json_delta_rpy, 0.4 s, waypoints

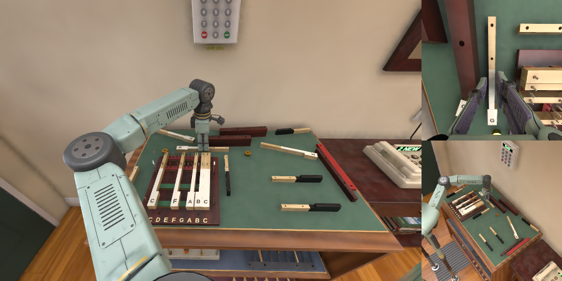R 741 -221 48, 0 0 -100, -91 41 0, 19. Base. Camera 235 -34 519, 71 -31 -64, -40 -92 0

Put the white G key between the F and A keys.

{"arm": {"position": {"x": 0.0, "y": 0.1, "z": -3.5}, "rotation": {"roll": -0.1, "pitch": -0.1, "yaw": 0.1}}, "base": {"forward": -0.4, "left": 0.2, "turn_left": 0.0}}
